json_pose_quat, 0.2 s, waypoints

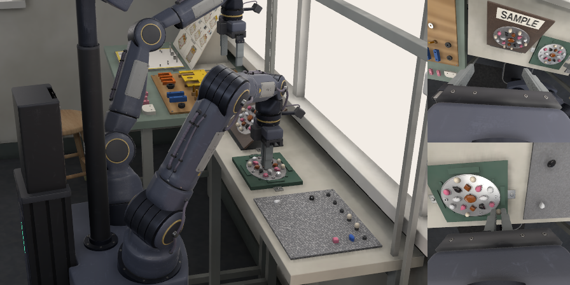R 447 -10 61, 0 0 -100, -10 -99 0, 10. L 491 351 259, 0 0 -100, 0 -100 0, 110. Base. Camera -297 -1476 857, 34 85 -41, 93 -37 1
{"right": {"position": [0.447, -0.010, 0.061], "rotation": [0.002, 0.999, -0.052, -0.001], "gripper": 0.010}, "left": {"position": [0.491, 0.351, 0.259], "rotation": [0.000, 1.000, 0.000, -0.001], "gripper": 0.110}, "base": [0.000, 0.000, 0.000]}

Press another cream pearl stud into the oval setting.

{"right": {"position": [0.435, 0.031, 0.052], "rotation": [0.002, 0.999, -0.040, 0.000], "gripper": 0.000}}
